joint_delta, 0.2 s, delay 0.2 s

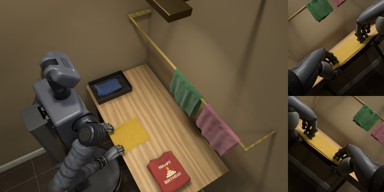R joints -52 8 -12 99 18 30 -18, 223 -163 802, 61 6 -79, 79 8 61, 24, tips 15 28 124, 21 67 126, 4 68 126, -12 65 122, -27 67 110. L joints -28 17 -52 95 -109 -35 109, 244 -15 802, 54 -22 -81, -76 30 -58, 23, tips 15 -29 124, 21 -67 126, 4 -68 125, -12 -65 122, -28 -67 109. Torso joints 835. Base. Camera -33 -696 2248, 38 45 -81, 80 -60 4

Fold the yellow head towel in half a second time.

R510508489468495554514483t501514496i500490497m500495498r500495500l500495500 L523514466473451455566488t500490497i500507498m500504499r500504500l500504500 B500500500
